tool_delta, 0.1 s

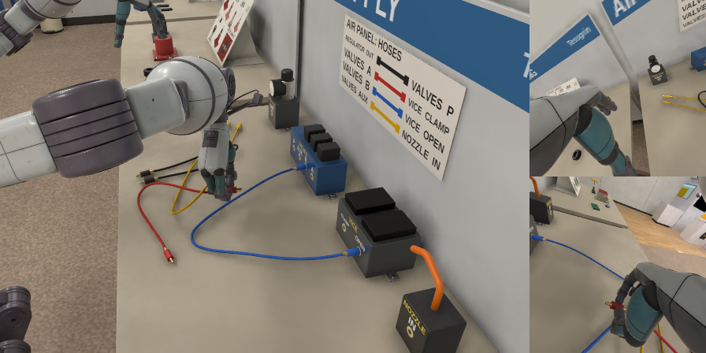R -92 615 833, 17 98 5, -27 9 -96, 0, tips 23 42 133, 29 69 136, 9 56 78. L -380 397 1337, 1 100 0, -80 1 -60, 119, tips 21 14 152, 30 -130 154, 6 -130 154. Base. Camera 678, 0 56 83, 100 1 0

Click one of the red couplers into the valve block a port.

R523462510507499484499t503516493i501485491m500500500 L500500500500500500500 B500500500
